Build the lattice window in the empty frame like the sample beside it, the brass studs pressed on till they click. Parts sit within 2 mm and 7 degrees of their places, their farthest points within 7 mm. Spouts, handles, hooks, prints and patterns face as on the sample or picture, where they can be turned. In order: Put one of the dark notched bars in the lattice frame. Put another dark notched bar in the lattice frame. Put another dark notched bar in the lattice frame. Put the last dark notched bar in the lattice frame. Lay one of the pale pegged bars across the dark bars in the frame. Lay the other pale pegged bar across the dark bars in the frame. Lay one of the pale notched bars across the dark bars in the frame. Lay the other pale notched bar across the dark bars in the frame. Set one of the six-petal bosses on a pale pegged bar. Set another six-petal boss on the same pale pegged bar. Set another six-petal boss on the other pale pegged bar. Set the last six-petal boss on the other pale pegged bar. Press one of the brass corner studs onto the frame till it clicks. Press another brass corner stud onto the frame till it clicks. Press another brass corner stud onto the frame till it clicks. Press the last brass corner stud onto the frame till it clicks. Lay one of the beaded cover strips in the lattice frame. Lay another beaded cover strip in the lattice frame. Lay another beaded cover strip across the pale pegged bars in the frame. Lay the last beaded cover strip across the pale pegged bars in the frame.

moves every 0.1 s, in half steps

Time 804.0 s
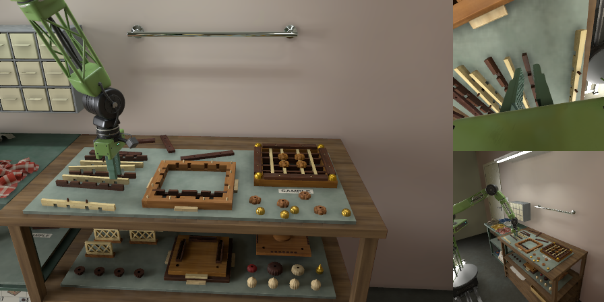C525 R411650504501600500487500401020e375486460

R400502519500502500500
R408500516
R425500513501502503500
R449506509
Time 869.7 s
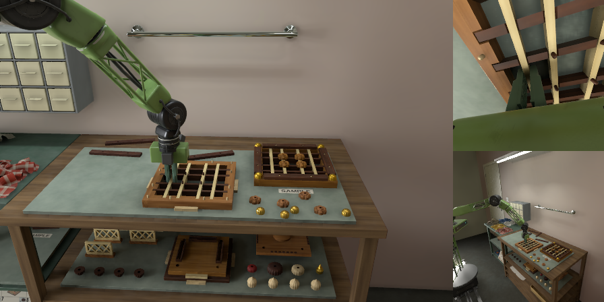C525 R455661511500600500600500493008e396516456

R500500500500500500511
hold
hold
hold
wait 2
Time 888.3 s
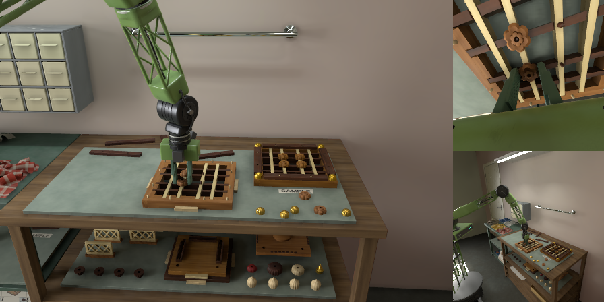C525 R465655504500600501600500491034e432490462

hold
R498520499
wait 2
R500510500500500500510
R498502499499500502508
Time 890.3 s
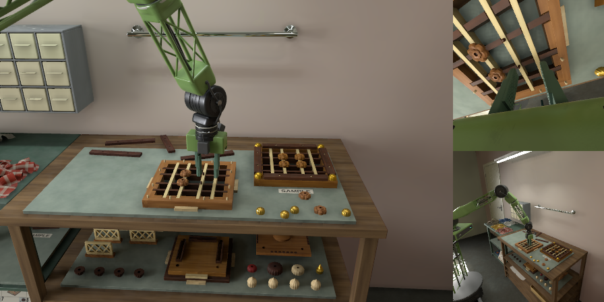C525 R487648501500600500597501476043e441489454

R607500489500520500500
R607500489500520500500
R608502487500520500500
R608500487501520498500
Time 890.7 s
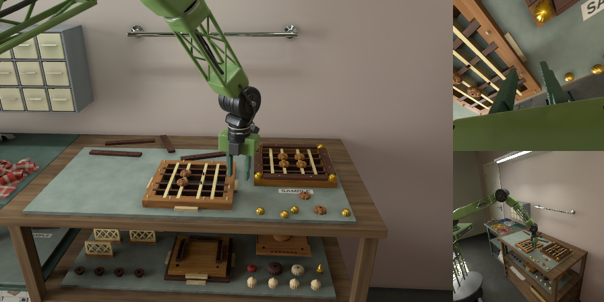C525 R511648498499600500592501462043e452497447

R605500488501520498500
R607500489500522500500
R607502489498522499500
R608502487499520497500
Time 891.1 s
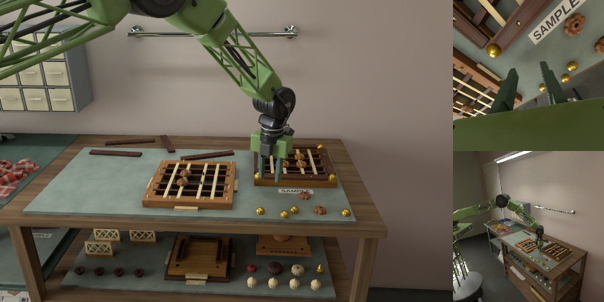C525 R533648496499600500585500447043e463509442

R605502488501520498500
R603502487501520498500
R587510490501516498500
R565520493501512498500
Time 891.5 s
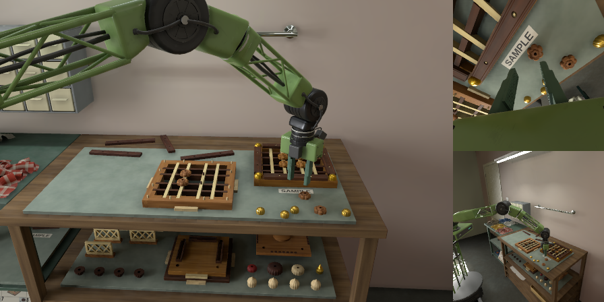C525 R553649493500600500577500437043e472524437

R539530496500508500500
R519532498
R506522501
R500506500501500498500
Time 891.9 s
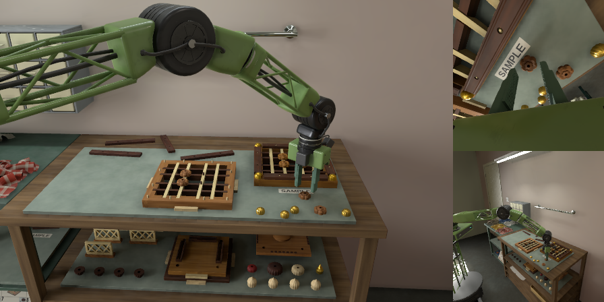C525 R557654493499600500576500435043e475534436

hold
hold
R500514500
R500526500500498500500
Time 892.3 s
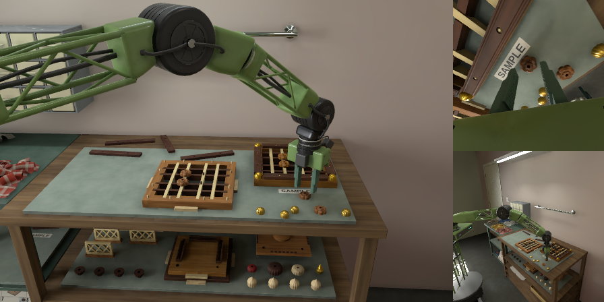C525 R557656493500600500576500435043e475534436

R500530500
R500522500
R500518500
R500516500
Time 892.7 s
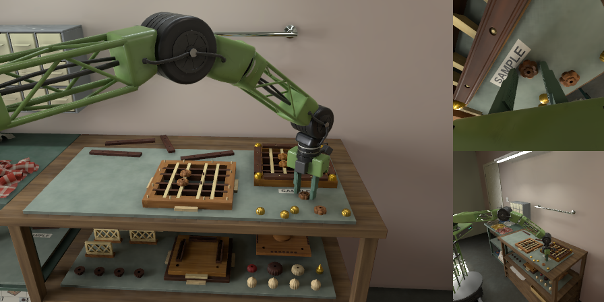C525 R557661493500600500576500435043e475538436

R500512500
hold
hold
R500500500500500500460
R500500500500500500460
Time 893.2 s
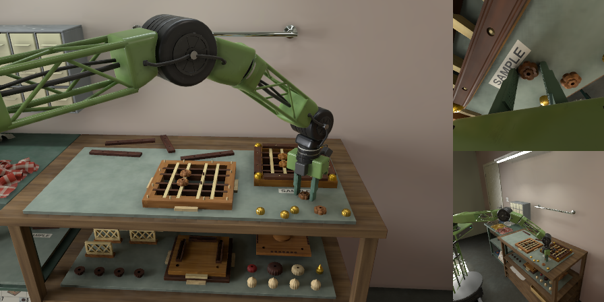C525 R557662493500600500576500435040e475539436

R500500500500500500461
hold
hold
hold
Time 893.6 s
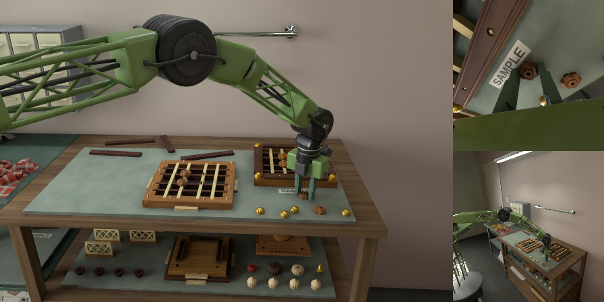C525 R557662493500600500576500435035e475539436

hold
hold
R500484500
R497464501
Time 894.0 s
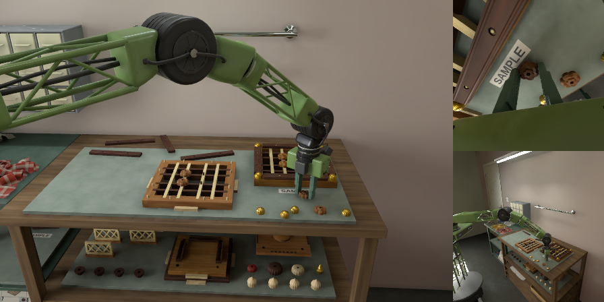C525 R557660493500600500576500435034e475538436

R485444504500502500500
R464438510500506500500
R438448519500510500500
R417464527500512500500
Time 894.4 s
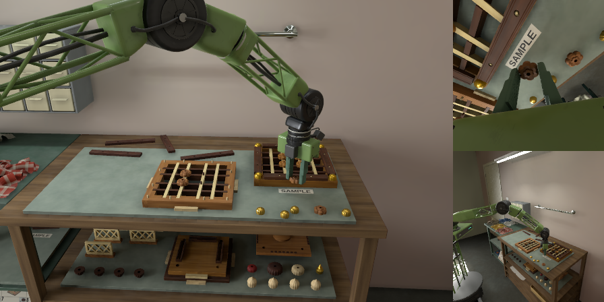C525 R548648495500600500573500432034e471523438

R401484531499514502500
R397492531499516502500
R397498531499516502500
R399500532500516500500
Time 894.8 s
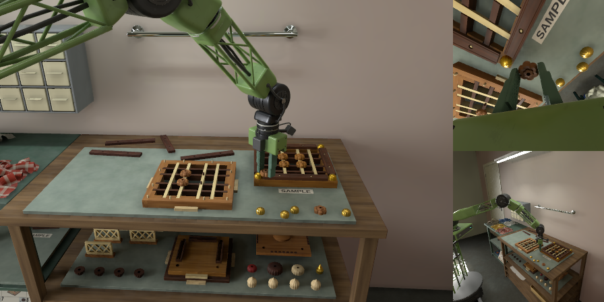C525 R526647502500600500564500424034e460509445

R399500532500516500500
R397500531499516502500
R398500529499516502500
R397500531499516502500
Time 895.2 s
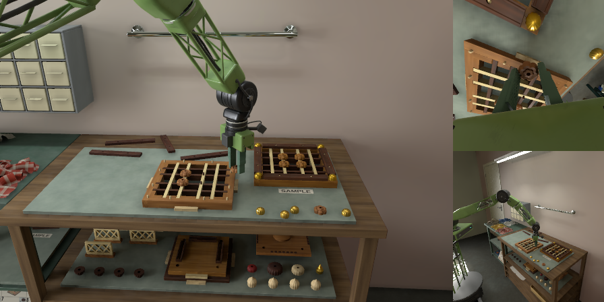C525 R504647509500600500555500416034e449500452

R399500532500516500500
R401500531500514500500
R413502525499512502500
R431506520499510502500
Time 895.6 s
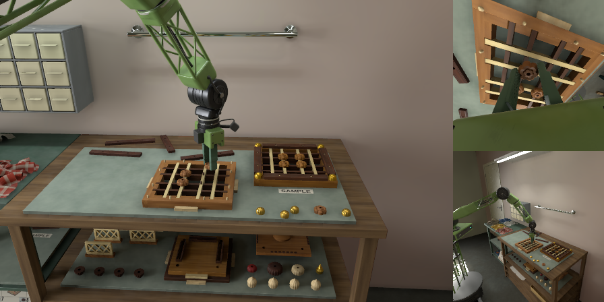C525 R484647515500600500546500411034e438494459

R456516513500508500500
R479524508
R492518503
R500506500
